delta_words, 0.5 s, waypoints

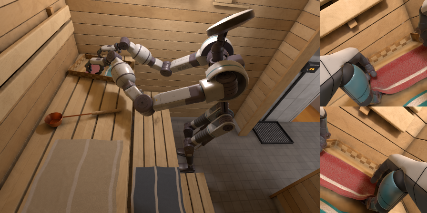R -425 745 1312, -36 93 0, -93 -36 11, 43, tips 21 26 153, 30 89 155, 5 89 154. L -444 744 1108, -35 93 9, 93 36 -11, 42, tips 21 -26 154, 30 -89 155, 6 -89 154. Base. Camera 1230, 8 69 72, 99 -11 0

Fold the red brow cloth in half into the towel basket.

R right 57 up 126 near 7 tipright 4 open 1t500501499i500499499m500500500 L right 57 up 127 near 7 tipnear 1 tipright 4 open 1t500500500i500500500m500499501 B500500500
